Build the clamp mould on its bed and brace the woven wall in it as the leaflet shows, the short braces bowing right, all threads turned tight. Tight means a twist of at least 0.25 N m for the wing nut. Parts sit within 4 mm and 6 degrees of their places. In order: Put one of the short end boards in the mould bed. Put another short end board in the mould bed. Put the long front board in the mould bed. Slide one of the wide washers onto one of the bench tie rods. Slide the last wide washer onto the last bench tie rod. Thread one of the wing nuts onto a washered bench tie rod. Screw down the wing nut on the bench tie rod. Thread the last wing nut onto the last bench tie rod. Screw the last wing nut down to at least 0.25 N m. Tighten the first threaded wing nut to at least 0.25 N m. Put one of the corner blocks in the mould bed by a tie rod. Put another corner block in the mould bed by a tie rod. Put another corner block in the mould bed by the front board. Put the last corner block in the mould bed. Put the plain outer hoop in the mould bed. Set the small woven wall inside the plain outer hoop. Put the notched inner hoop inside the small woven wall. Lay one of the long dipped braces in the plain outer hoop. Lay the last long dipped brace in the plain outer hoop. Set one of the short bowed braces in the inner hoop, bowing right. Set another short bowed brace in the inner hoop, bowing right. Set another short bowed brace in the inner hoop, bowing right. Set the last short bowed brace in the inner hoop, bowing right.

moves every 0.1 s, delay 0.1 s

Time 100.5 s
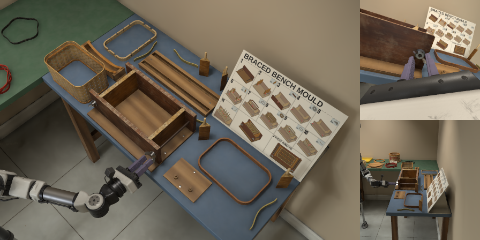C557 R471797398568499573564452440027e344804376

hold
hold
hold
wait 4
R499500500513500514500
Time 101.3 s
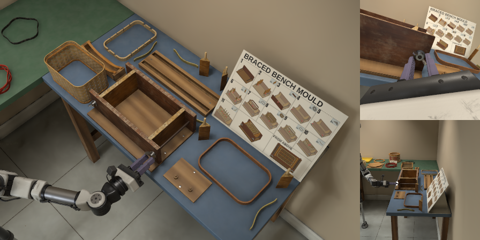C557 R472797399568499573564453440027e344804376

R499500500527500528500
R500500500533500535500e504492517
R500500500531500533500
R500501500525500526500
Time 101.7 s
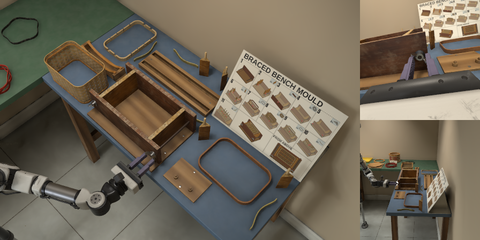C557 R472797399568499573573504432028e345802381

R500501500518500519500
R500501500514499515500
R500500500513499514500
R501500500513500514500
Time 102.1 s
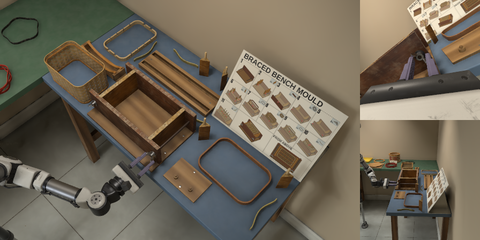C557 R472797399568499573567541438028e347799386

R501500500513500514500
R500500500513500514500
R500500500513500514500
R500500500513501514500
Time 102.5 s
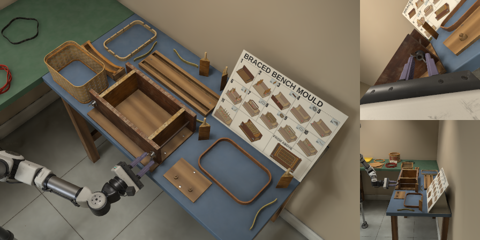C557 R472797399568499573557564448028e348797390

R501500500513500514500e503495507
R501500500513500514500
R501500500513500514500
R501500500513500514500
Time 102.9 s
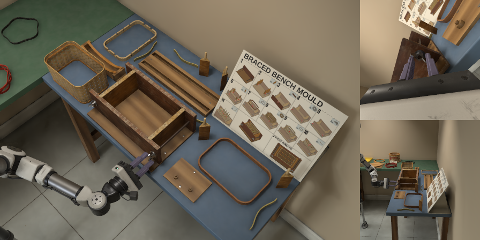C557 R472797399568500573541583462028e350795393

R501500500513500513500
R501500500510501510500
R501500500507501507500
R500500500498500498500
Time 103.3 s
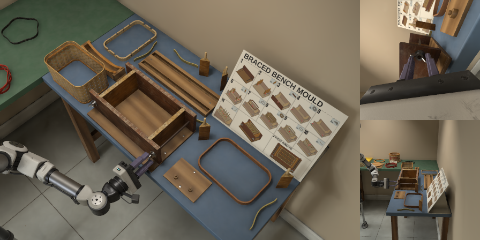C557 R471797399568499573528593475029e351792397

hold
hold
hold
hold
R500500500496500495505
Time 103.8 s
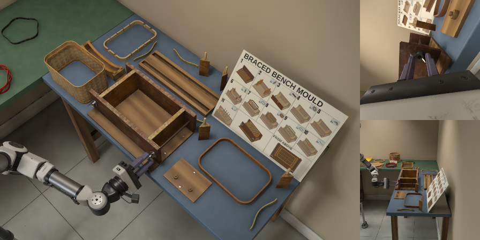C557 R471797399568500573530591473028e351792396

R500500499491500491500
R498500497490500490500
R495500494491500491500
R493501489493501495497
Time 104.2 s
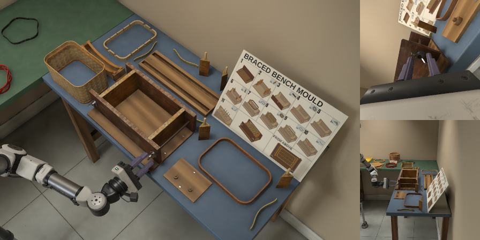C557 R471797398568500573541584463033e350794394

R494502484494502499500
R502505479489506504500
R510507477482511508500
R514505477476516511500
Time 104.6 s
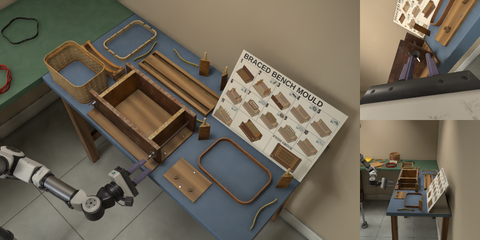C557 R470799391572511569537577449030e349795393

R514502478472519513500
R511498482472521514500
R508494487475521515500
R504490493480520517500
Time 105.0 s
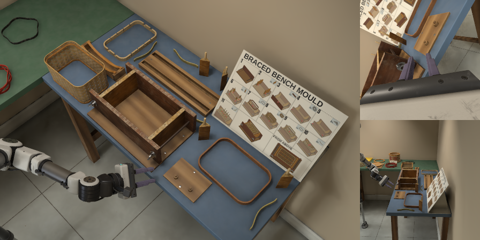C557 R476799382581550531501552415030e349786402

R501486498484520520500e515445547
R498482502489519523500e522435547
R494476510497515529500e535423545
R488470518505512534500e547418535
